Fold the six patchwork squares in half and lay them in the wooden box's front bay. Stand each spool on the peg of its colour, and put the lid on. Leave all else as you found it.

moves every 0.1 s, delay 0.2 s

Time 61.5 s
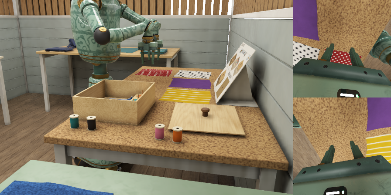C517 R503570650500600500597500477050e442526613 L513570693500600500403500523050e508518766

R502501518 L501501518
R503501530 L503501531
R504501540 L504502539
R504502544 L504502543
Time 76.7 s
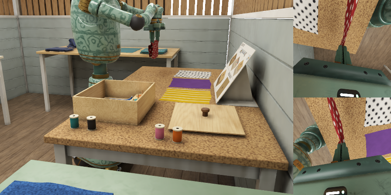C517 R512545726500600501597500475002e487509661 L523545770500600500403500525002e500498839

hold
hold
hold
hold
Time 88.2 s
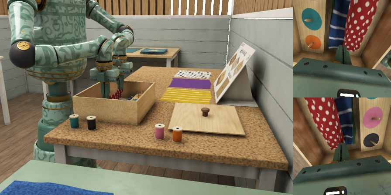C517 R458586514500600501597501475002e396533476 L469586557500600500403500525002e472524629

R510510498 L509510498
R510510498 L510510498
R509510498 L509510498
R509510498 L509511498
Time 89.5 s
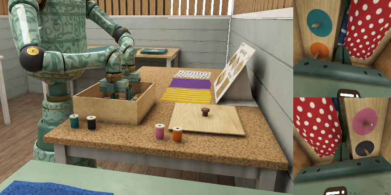C517 R467596512500600501597500475002e401537483 L478596554500600500403500525002e468527625

R499500500499500500510 L499500500500499500510
R499499499499500500514 L499500500500499500514
R500498500 L499498500
R500497500 L499497500
R500497500 L500496500
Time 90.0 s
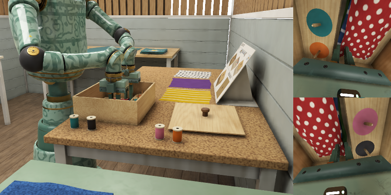C517 R467596512500600500597500475016e401537483 L478596554500600500403500525016e468527625

R500495500500500500504 L500495500500500500504
R500493500 L501493500
R500492500500500500506 L501492500500500500506
R500490499 L501490500
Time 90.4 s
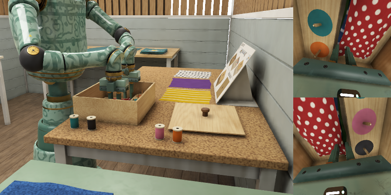C517 R467595512500600500597500475020e401537482 L478595554500600500403500525020e468527625

R501488499500500500508 L500488500500500500508
R501485500 L500485500
R500482501500500500510 L500482500500500500510
R499476501e503492495 L500476500
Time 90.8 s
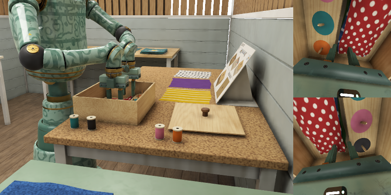C517 R467591511500600500597500475034e402535481 L478591554500600500403500525034e470525626

R499472500500500500506e505490494 L500472501500500500506
R500473500 L500472500
R500476500 L499476500
R500477500 L500477500
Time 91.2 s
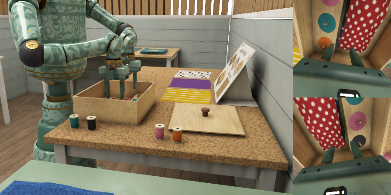C517 R467581511501600500597499475050e403532478 L479581554500600499403500525050e473521627

R499478500 L500479500
R499486500 L500486500
hold
hold
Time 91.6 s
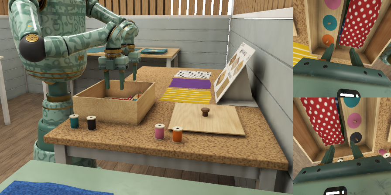C517 R467572511501600500597499475050e406526475 L479572554500600500403500525050e476516627

hold
hold
B500507500
B500520500
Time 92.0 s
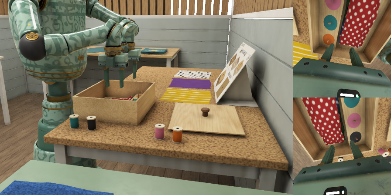C517 R467570511500600500597500475050e406526475 L479570554500600500403500525050e476515627

B501535500
B501546500
B501552500
B501554501
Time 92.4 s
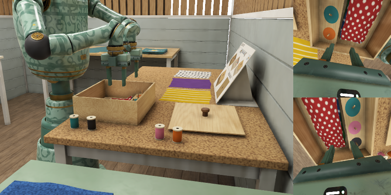C517 R470570521500600500597500475050e408526482 L481570563500600500403500525050e478515634

B501551501
B500544500
B500533500
B500519500
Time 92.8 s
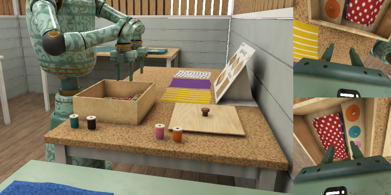C517 R476570542500600500597500475050e414526503 L487570585500600500403500524050e484515655

hold
hold
hold
hold
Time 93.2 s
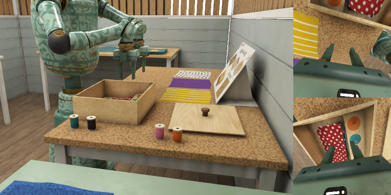C517 R478570548500600500597500475050e416526512 L489570591500600500403500524050e486515664

hold
hold
hold
hold
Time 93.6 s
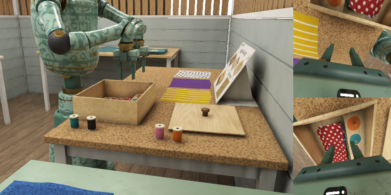C517 R478570548500600500597500475050e416526512 L489570591500600500403500524050e486515664

hold
hold
hold
R500499500e501501498 L500499500e502501500
Re502502497 Le503503500
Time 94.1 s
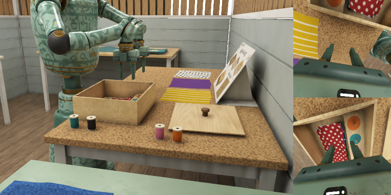C517 R478570548500600500597500475050e416526512 L489570591500600500403500524050e486515664

Re503503496 Le505504500
Re504504496 Le505504500
R499498500e504505495 L499498500e506505500
Re505505494 L499498500e507505500
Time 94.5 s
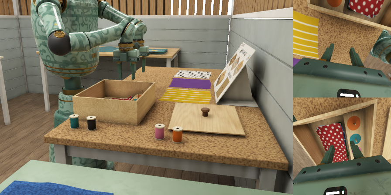C517 R478570548500600500597500475050e417526511 L489570591500600500403500525050e487516664

Re506506493 Le509506500
Re507506493 Le509507499
Re508506492 Le510507499
Re508506492 Le510506499
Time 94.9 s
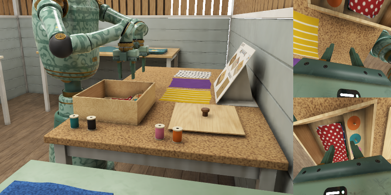C517 R478570548501600500597500475050e419529508 L489570591500600500403500524050e490518664

Re508506492 Le510506499
Re508506492 Le510506499
Re509506492 Le510506498
Re509506492 L499499500e511506498
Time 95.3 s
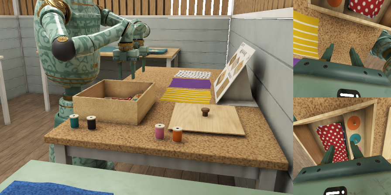C517 R478570548501600500597499475050e422531505 L489570591500600500403500524050e494521664

Re509506492 Le511506498
Re509506493 Le511505498
R499500500e509505493 Le510505498
Re509505493 Le510505498
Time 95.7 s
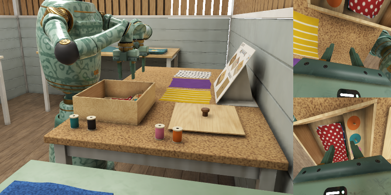C517 R478570548501600500597499475050e426534502 L489570591500600500403500524050e499524663

Re509505493 Le510505498
Re509505494 L500500500e510504498
Re509505494 Le509504497
R500500500e509505495 Le509505497
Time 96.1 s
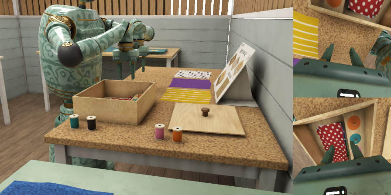C517 R478570548501600500597500475050e429536499 L489570591500600500403500524050e503526662

Re509505495 Le509505497
Re508504496 Le507504498
R499500500e506503497 Le506503498
R499500500e504503498 L499500500e504502499
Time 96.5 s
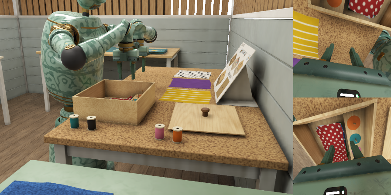C517 R478570548501600500597500475050e433538496 L489570591500600500403500524050e506528661

Re504503498 Le503502499
hold
Re503502499 Le502502500
hold
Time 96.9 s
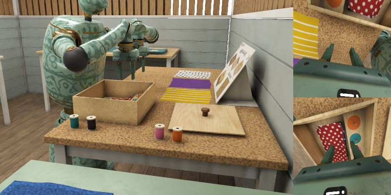C517 R478570548501600500597499475050e435539495 L489570591500600500403500524050e508528660

hold
L500500500
hold
hold
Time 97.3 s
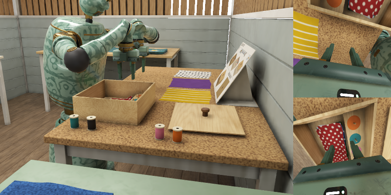C517 R478570548500600500597500475050e436540495 L489570591500600500403500524050e509529660

hold
R507501503 L507501503
R516501507e513495506 L515501507
R527502511e521490510 L527502511
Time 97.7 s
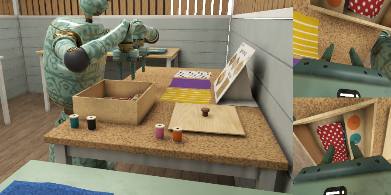C517 R478570548500600500597500475050e436540495 L489570591500600500403500524050e509529660

R535502513e527493515 L535502514
R539502514e531500520 L539502515
R540502515 L539502515
R539502515 L539502515
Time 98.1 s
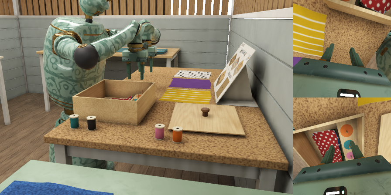C517 R490571552500600500597501475050e444537499 L501571595500600500403500524050e511531665

R539502515 L539502515
R539502515 L539502516
R539502515499501499500 L539502516
R539502515e526506531 L539502515e500510505
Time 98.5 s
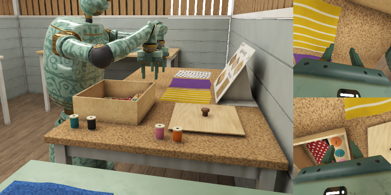C517 R506572558499600501597501475050e456538508 L518572601499600500403499524050e512534671

R540502515 L539503515
R540504515 L538504515
R540504514 L538505514500501499500
R537510513 L537511512
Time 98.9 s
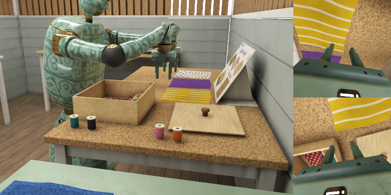C517 R523574564499600500597501475050e467540521 L535574607499600500403499524050e512537674

R535517511 L535517509
R530526507 L530525506
R526531504 L525530504
R520530502 L519531502
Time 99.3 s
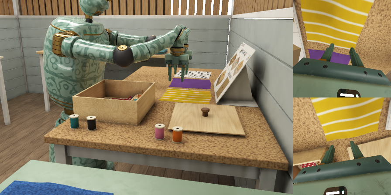C517 R539579569499600500597501475050e476542536 L550579612499600500403499525050e511541671

R516526501 L515526501
R511520500 L511519499
R507513500 L507513499
R504506500 L503506499
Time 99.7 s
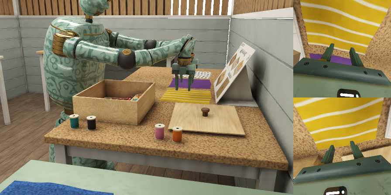C517 R546591569499600500597501475050e479547547 L558591613499600500403499525050e510546666

hold
hold
hold
R499502500 L499502499
R500506500 L500505499
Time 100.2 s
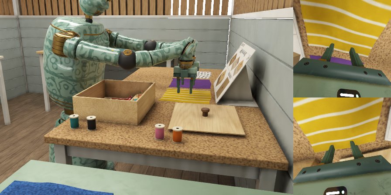C517 R548594569500600500597500475050e479548550 L559594612500600500403500525050e509547664

R500510500 L500510499
R500512500 L501513500
R500512500 L501513499
R501510500500499500500 L500510499
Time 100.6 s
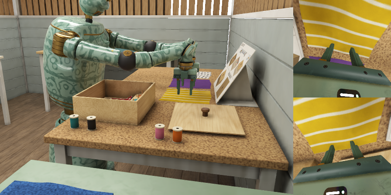C517 R548596569500600500597500475050e479549550 L559596612500600500403500525050e509548664

R500507500 L500507499
R500504501 L500504500
R500502500 L500502500500499500500
hold
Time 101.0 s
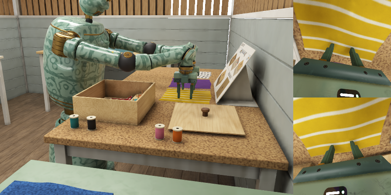C517 R549601569500600500597500475050e479551551 L560601612500600500403500525050e508550663

L499499500500500500500
R499499500
hold
R499501500 L499501500
R499503500 L499503500
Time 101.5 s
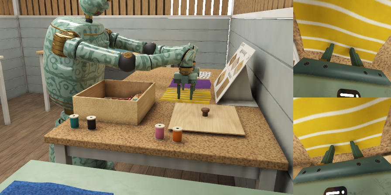C517 R549601569500600500597500475050e479551551 L560601612500600500403500525050e508550662

R499503500 L500503500
R500503500 L500503500
R500503501 L499503501
R499503501 L499503501
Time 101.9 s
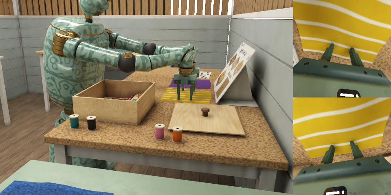C517 R549602569500600500597500475050e479552551 L560602612500600500403500525050e508551662

R499503501 L500504501
hold
hold
hold
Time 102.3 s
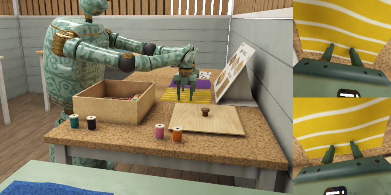C517 R549603569500600500597500475049e479552552 L560603612500600500403500525049e507551662

hold
L500503501
R500503501500500501500
hold
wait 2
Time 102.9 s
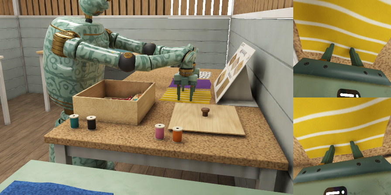C517 R549603569499600500597501475049e479551552 L560603612500600500403500525049e507551662

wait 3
L499503501500500501500
hold
L500503501501500501500
L500504501
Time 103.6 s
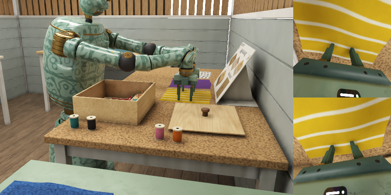C517 R549603569499600500597501475049e479551553 L560603612499600500403500525050e507551662

hold
hold
R500504501501500500495 L500503501500500501495
hold
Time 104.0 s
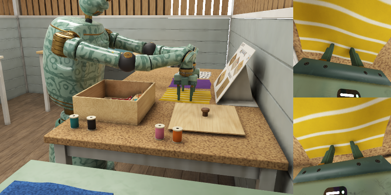C517 R549603569499600500597501475049e479551553 L560603612499600500403499525050e507550661

hold
R499503500 L499504501
R499503500500500501493 L499504501501500501494
hold
